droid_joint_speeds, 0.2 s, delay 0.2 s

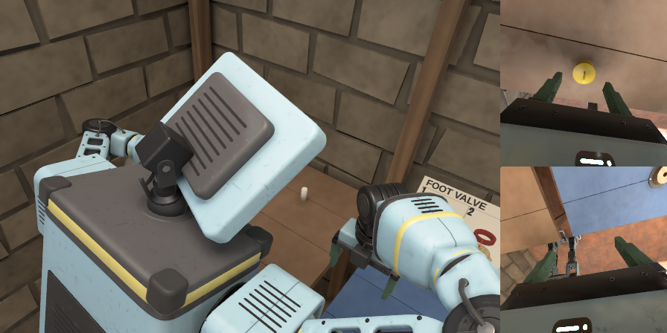R joints 10 129 26 133 127 -73 50, 321 -289 307, 0 0 -100, 0 -100 0, 110. L joints 96 60 -92 133 75 -85 72, 346 240 83, 0 0 -100, -2 -100 0, 77. Torso joints 458. Base. Camera -197 -418 969, 60 50 -62, 65 -76 2

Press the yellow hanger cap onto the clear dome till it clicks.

[0.00, 0.00, 0.00, 0.00, 0.00, 0.00, 0.00, 0.00, 0.00, 0.00, 0.00, 0.00, 0.00, 0.00, 0.00, 0.30, 0.000, 0.000, 0.000, 0.00]
